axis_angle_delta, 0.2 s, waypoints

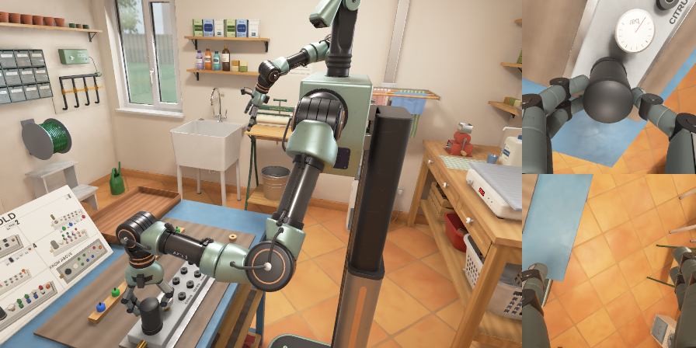R 433 -369 444, 41 -15 -90, 32 -90 29, 126, tips 0 -75 146, 12 74 147, -12 74 147. L 435 421 117, 0 0 -100, -93 -38 0, 41, tips 0 30 145, 12 -28 146, -12 -29 146. Base. Camera 14 901 745, 25 -89 -39, -96 -28 3

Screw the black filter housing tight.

right position: 0.0 0.0 0.0
left position: 0.0 0.1 0.0; rotation: 0.00 0.01 -1.00 7.5; gripper: 2.6; thumb: 0.0 -1.8 -0.6; index: 0.0 1.4 -0.4; middle: 0.0 1.5 -0.4
base: 0.0 0.0 0.0
